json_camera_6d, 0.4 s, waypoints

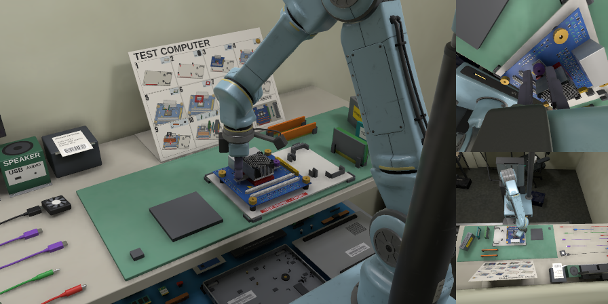R 24 45 1018, 2 87 50, -2 -50 87, 21. Base. Camera 625, -2 -86 -50
{"arm": {"position": [0.024, 0.045, 1.018], "rotation": [-1.000, 0.028, -0.010, -0.022, -0.499, 0.866], "gripper": 0.021}, "base": [0.000, 0.000, 0.000]}

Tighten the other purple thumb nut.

{"arm": {"position": [0.032, 0.045, 1.024], "rotation": [-0.612, 0.409, -0.677, -0.791, -0.291, 0.539], "gripper": 0.021}, "base": [0.000, 0.000, 0.000]}
